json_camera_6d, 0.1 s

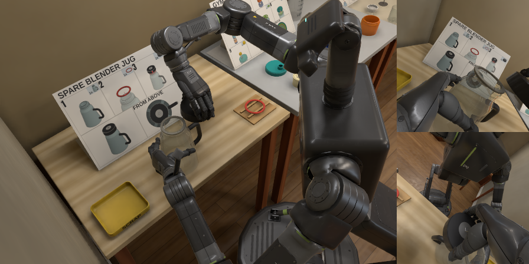R -3 -81 1040, -1 65 76, 74 52 -44, 95, tips 15 -8 124, 21 103 125, 4 100 126, -13 96 122, -27 93 108. L -79 45 1086, 35 -42 84, 93 22 -29, 96, tips 15 17 121, 21 -108 123, 4 -108 124, -12 -108 121, -28 -103 102. Base. Camera 940, -8 -66 -75
{"right": {"position": [-0.003, -0.081, 1.040], "rotation": [0.677, -0.552, 0.487, 0.736, 0.516, -0.438], "gripper": 0.095, "thumb": [0.015, -0.008, 0.124], "index": [0.021, 0.103, 0.125], "middle": [0.004, 0.100, 0.126], "ring": [-0.013, 0.096, 0.122], "little": [-0.027, 0.093, 0.108]}, "left": {"position": [-0.079, 0.045, 1.086], "rotation": [0.063, -0.883, -0.465, 0.933, 0.217, -0.286], "gripper": 0.096, "thumb": [0.015, 0.017, 0.121], "index": [0.021, -0.108, 0.123], "middle": [0.004, -0.108, 0.124], "ring": [-0.012, -0.108, 0.121], "little": [-0.028, -0.103, 0.102]}, "base": [0.000, 0.000, 0.000]}

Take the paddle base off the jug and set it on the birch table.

{"right": {"position": [0.037, -0.071, 1.086], "rotation": [0.706, -0.547, 0.450, 0.707, 0.524, -0.474], "gripper": 0.080, "thumb": [0.015, 0.027, 0.127], "index": [0.020, 0.084, 0.129], "middle": [0.005, 0.087, 0.126], "ring": [-0.012, 0.093, 0.122], "little": [-0.028, 0.095, 0.106]}, "left": {"position": [-0.091, 0.050, 1.055], "rotation": [0.077, -0.888, -0.453, 0.932, 0.225, -0.283], "gripper": 0.096, "thumb": [0.015, 0.020, 0.119], "index": [0.021, -0.116, 0.117], "middle": [0.004, -0.113, 0.121], "ring": [-0.012, -0.110, 0.119], "little": [-0.028, -0.112, 0.096]}, "base": [0.000, 0.000, 0.000]}
